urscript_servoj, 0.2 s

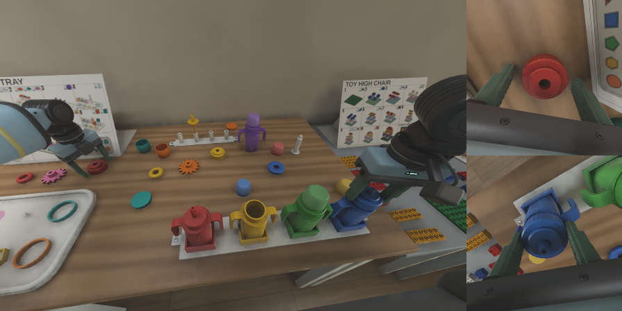R joints 137 76 -92 133 103 -98 -107, 359 -331 988, 1 -2 -100, 26 97 -1, 57. L joints 120 40 -100 48 97 -84 -112, 650 436 880, 0 0 -100, 87 -49 1, 78. Torso joints 383. Base. Head -7 43. Camera 205 -10 1291, 72 -9 -68, -12 -99 0
servoj([2.3880, 1.3331, -1.6132, 2.3265, 1.7908, -1.7191, -1.8716]) # right
rq_move(123) # right
servoj([2.0950, 0.7017, -1.7386, 0.8308, 1.6905, -1.4657, -1.9631]) # left
rq_move(74) # left
set_torso([0.383])
set_base([0.000, 0.000, 0.0000])
set_head([-0.1219, 0.7518])

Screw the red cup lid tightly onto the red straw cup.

servoj([2.3751, 1.3337, -1.6148, 2.3276, 1.7801, -1.7128, -1.7680]) # right
rq_move(145) # right
servoj([2.0921, 0.7002, -1.7379, 0.8297, 1.6892, -1.4637, -1.9630]) # left
rq_move(130) # left
set_base([0.000, 0.000, 0.0002])
set_head([-0.1219, 0.7533])
